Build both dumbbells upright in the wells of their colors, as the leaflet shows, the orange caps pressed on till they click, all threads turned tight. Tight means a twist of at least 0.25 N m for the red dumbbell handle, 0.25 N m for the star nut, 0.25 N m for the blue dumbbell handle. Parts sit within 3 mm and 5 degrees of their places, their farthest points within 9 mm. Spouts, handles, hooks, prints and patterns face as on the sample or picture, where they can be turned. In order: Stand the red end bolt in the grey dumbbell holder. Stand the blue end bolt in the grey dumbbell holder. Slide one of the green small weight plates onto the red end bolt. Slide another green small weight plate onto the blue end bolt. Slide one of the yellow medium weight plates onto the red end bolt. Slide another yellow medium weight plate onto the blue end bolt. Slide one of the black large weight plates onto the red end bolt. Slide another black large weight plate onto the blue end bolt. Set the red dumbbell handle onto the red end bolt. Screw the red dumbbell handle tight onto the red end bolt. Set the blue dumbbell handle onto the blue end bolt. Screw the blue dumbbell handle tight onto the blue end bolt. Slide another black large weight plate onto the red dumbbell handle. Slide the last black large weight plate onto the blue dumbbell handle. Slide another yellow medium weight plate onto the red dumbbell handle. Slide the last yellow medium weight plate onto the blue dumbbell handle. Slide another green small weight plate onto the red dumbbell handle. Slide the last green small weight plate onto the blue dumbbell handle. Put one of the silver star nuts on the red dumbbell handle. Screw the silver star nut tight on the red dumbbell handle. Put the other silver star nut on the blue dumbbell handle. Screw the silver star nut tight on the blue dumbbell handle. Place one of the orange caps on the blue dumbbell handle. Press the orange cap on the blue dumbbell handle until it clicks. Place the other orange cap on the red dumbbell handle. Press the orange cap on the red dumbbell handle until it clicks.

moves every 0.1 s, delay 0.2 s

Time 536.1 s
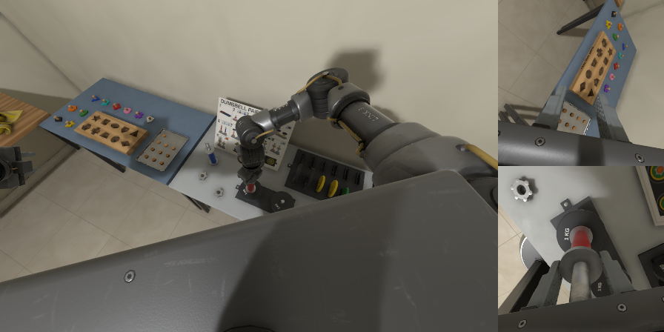C561 R501671325500600499579500561051e552577345 L321619317457571556505440580040e340552218 E486562

R500500501501558499500
R500500500500559499500e497499500
R501500500500558499500e498499500
R501500500500558500500
R501500500500558499500e497499500
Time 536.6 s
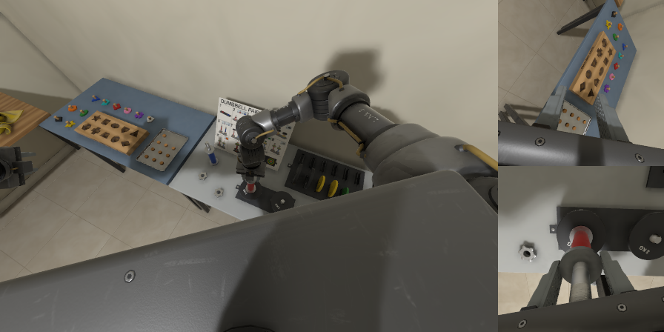C561 R501671325500600500597500474051e553577345 L321619317457571556505440580040e341552218 E486562

R501500500500558499500
R501500500500558499500e499501500
R501500500500558500500e498499500
R501500500500559500500e498498500
R501500500500559500500e498499500
